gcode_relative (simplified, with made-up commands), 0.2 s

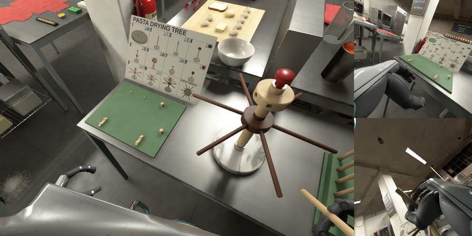R 227 -210 300, 35 92 18, 75 -39 54, 1, tips 18 35 106, 20 56 108, 7 45 63. L 202 324 61, 60 -62 -50, -71 -70 1, 54, tips 15 -12 124, 21 -81 125, 4 -81 125. Base. Camera 113 20 634, 56 16 -81, 27 -96 0

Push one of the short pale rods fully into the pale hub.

T1 G91 G1 X-1.3 Y33.7 Z22.2 A-3.8 B-4.7 C5.6 S0.0
